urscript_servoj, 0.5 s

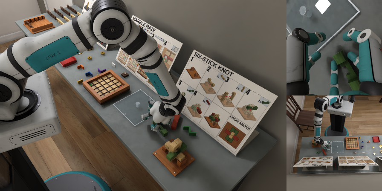R joints 15 59 96 43 47 34, 564 -1 31, -5 53 -85, 8 -85 -53, 66, tips 0 -41 146, 39 -13 147, 24 33 146, -24 33 146, -39 -13 146. Torso joints 776. Base. Camera 210 -630 862, 31 66 -69, 91 -42 0
servoj([0.2537, 1.0245, 1.6696, 0.7557, 0.8117, 0.5926])
rq_move(149)
set_thumb([0.000, -0.041, 0.146])
set_index([0.039, -0.013, 0.147])
set_middle([0.024, 0.033, 0.146])
set_ring([-0.024, 0.033, 0.146])
set_little([-0.039, -0.013, 0.146])
set_torso([0.776])
set_base([0.000, 0.000, 0.0000])

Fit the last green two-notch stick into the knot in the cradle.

servoj([0.2542, 1.0237, 1.6712, 0.7558, 0.8111, 0.5921])
rq_move(182)
set_thumb([0.000, -0.031, 0.146])
set_index([0.031, -0.010, 0.147])
set_middle([0.018, 0.026, 0.146])
set_ring([-0.018, 0.025, 0.146])
set_little([-0.030, -0.009, 0.146])
